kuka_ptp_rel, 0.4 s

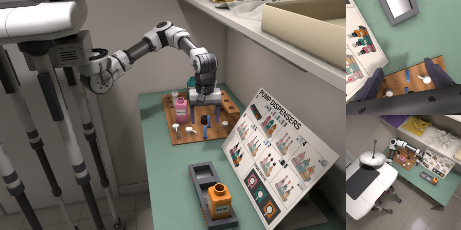R joints -31 108 88 114 73 84 19, 634 -207 174, 0 0 -100, -98 20 0, 80. Torso joints 679. Base. Camera 406 -1012 703, 11 85 -52, 98 -17 -6

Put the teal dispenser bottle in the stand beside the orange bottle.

PTP_REL {A1 -14.70, A2 -1.57, A3 -2.29, A4 3.99, A5 0.77, A6 1.42, A7 13.88}
